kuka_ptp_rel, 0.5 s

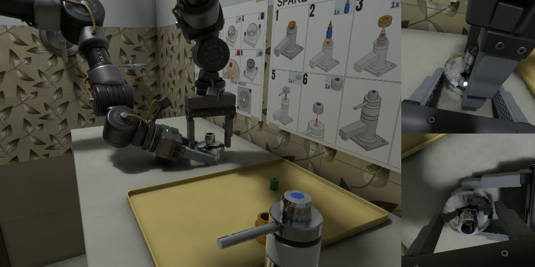R joints 94 4 -123 65 -62 17 87, 614 -109 37, 0 0 -100, -92 38 0, 79. L joints 82 -9 -144 84 11 -62 -53, 604 -104 14, 83 -43 -37, -46 -89 0, 71. Torso joints 771. Camera 210 -609 264, 57 76 -30, 80 -60 -1

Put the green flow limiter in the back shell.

R: PTP_REL {A1 1.34, A2 0.41, A3 0.66, A4 1.04, A5 -0.99, A6 0.46, A7 0.24}
R: GRIP(83.6)
L: GRIP(61.9)
